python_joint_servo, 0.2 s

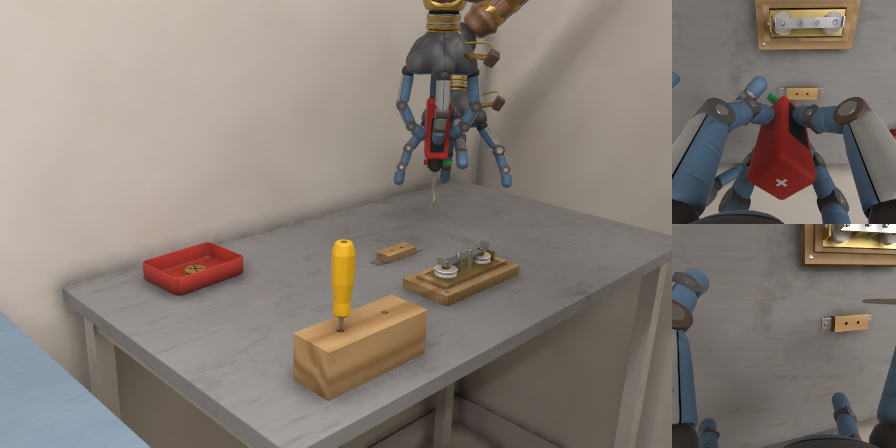R joints 105 94 -132 102 110 -51 -19, 294 -649 127, 0 34 -94, 100 -2 0, 195, tips 0 -110 179, 146 0 157, 0 109 179, -146 0 158. L joints -45 72 -76 54 67 -89 6, 347 -519 250, -1 -2 -100, 1 100 -2, 35, tips 0 27 178, 28 0 178, 0 -28 178, -27 0 178. Torso joints 516. Base. Camera 496 803 519, 2 -95 -32, -100 -3 2
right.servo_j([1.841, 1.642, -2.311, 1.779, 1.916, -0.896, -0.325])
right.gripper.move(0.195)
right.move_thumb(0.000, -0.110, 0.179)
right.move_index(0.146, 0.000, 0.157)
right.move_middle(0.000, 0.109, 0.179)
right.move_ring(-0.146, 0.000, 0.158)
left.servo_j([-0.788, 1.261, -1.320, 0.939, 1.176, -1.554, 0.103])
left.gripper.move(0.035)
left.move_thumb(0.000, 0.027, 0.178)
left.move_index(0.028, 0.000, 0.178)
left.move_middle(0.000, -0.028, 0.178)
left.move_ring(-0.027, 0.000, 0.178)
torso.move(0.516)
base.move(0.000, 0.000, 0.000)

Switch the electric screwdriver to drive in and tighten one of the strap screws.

left.servo_j([-0.783, 1.259, -1.320, 0.956, 1.173, -1.558, 0.114])
left.gripper.move(0.020)
left.move_thumb(0.000, 0.006, 0.167)
left.move_index(-0.001, 0.000, 0.161)
left.move_middle(0.000, 0.002, 0.160)
left.move_ring(0.001, 0.000, 0.161)
